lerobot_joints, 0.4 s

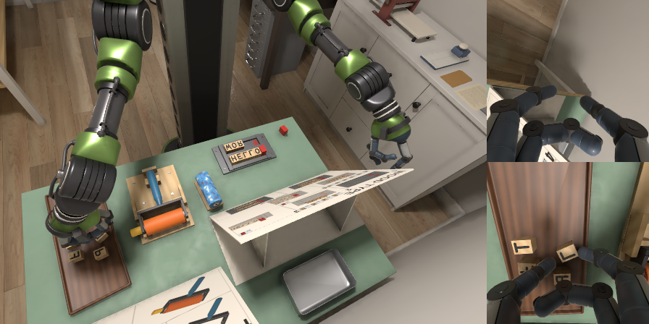R joints 26 3 77 -35 -62 -114, 445 -454 48, -1 3 -100, -17 99 3, 7, tips 0 -24 145, 12 21 147, -12 -22 98. L joints 7 -8 95 -26 -20 -148, 570 300 146, 48 9 -87, 82 30 48, 8, tips 0 24 146, 12 -23 147, -12 21 97. Torso joints 817. Base. Camera 726 -272 719, -44 30 -85, 40 91 12
{"right_j1.pos": 25.6, "right_j2.pos": 3.5, "right_j3.pos": 77.2, "right_j4.pos": -35.3, "right_j5.pos": -61.5, "right_j6.pos": -113.6, "right_grip.pos": 6, "right_thumb_x.pos": 0.0, "right_thumb_y.pos": -24.5, "right_thumb_z.pos": 145.4, "right_index_x.pos": 11.5, "right_index_y.pos": 21.4, "right_index_z.pos": 146.6, "right_middle_x.pos": -11.5, "right_middle_y.pos": -21.6, "right_middle_z.pos": 97.6, "left_j1.pos": 6.8, "left_j2.pos": -8.0, "left_j3.pos": 95.1, "left_j4.pos": -26.0, "left_j5.pos": -20.2, "left_j6.pos": -147.8, "left_grip.pos": 6, "left_thumb_x.pos": 0.0, "left_thumb_y.pos": 24.4, "left_thumb_z.pos": 145.8, "left_index_x.pos": 11.5, "left_index_y.pos": -22.5, "left_index_z.pos": 146.7, "left_middle_x.pos": -11.5, "left_middle_y.pos": 21.4, "left_middle_z.pos": 97.3, "t1.pos": 816.8, "forward.pos": 0.0, "left.pos": 0.0, "turn_left.pos": 0.0}

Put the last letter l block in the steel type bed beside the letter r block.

{"right_j1.pos": 25.6, "right_j2.pos": 4.3, "right_j3.pos": 73.5, "right_j4.pos": -36.3, "right_j5.pos": -59.0, "right_j6.pos": -111.5, "right_grip.pos": 6, "right_thumb_x.pos": 0.0, "right_thumb_y.pos": -24.4, "right_thumb_z.pos": 145.7, "right_index_x.pos": 11.5, "right_index_y.pos": 21.9, "right_index_z.pos": 146.6, "right_middle_x.pos": -11.5, "right_middle_y.pos": -21.5, "right_middle_z.pos": 97.9, "left_j1.pos": 6.8, "left_j2.pos": -8.0, "left_j3.pos": 95.1, "left_j4.pos": -26.0, "left_j5.pos": -20.2, "left_j6.pos": -147.8, "left_grip.pos": 6, "left_thumb_x.pos": 0.0, "left_thumb_y.pos": 24.7, "left_thumb_z.pos": 145.9, "left_index_x.pos": 11.5, "left_index_y.pos": -22.3, "left_index_z.pos": 146.5, "left_middle_x.pos": -11.5, "left_middle_y.pos": 21.3, "left_middle_z.pos": 97.3, "t1.pos": 816.8, "forward.pos": 0.0, "left.pos": 0.0, "turn_left.pos": 0.0}
